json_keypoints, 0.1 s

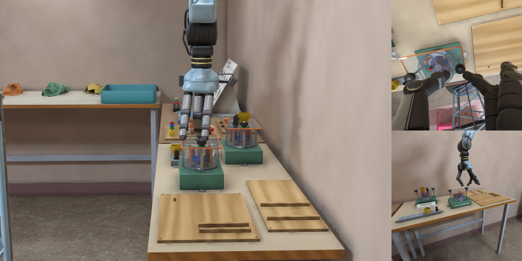R 513 -161 171, 0 -1 -100, -50 -87 1, 28, tips 0 -27 175, 30 105 172, 0 24 178, -30 105 172. Camera 5 -1648 484, 31 93 -20, 95 -31 0
{"arm": {"points": [513.2, -159.7, 291.1, 524.7, -139.8, 170.9, 500.9, -181.4, 171.3], "thumb": [0.0, -27.2, 175.5], "index": [30.3, 104.9, 172.3], "middle": [0.0, 24.1, 178.2], "ring": [-30.3, 105.1, 172.0]}}

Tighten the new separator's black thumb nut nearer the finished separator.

{"arm": {"points": [520.4, -136.5, 295.7, 526.0, -109.4, 175.5, 513.5, -165.5, 176.0], "thumb": [0.0, -31.0, 175.6], "index": [30.3, 117.7, 163.0], "middle": [0.0, 29.1, 178.1], "ring": [-30.3, 121.0, 160.7]}}
